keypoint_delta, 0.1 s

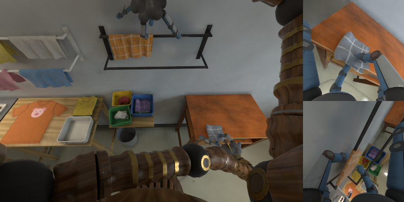R -13 258 601, -1 87 50, -33 47 -82, 44, tips 0 -32 179, 144 0 160, 0 32 179, -146 0 158. L 486 856 270, -1 59 81, 20 -79 58, 34, tips 0 26 179, 146 0 158, 0 -28 179, -146 0 158. Base. Head 0 55. Camera 861, 0 82 58, 100 0 0

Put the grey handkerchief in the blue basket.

R500500500498502497501498504t500500500i503500498m500500500r500500500 L501499499497508495501494505t500495500i500500500m500505500r500500500
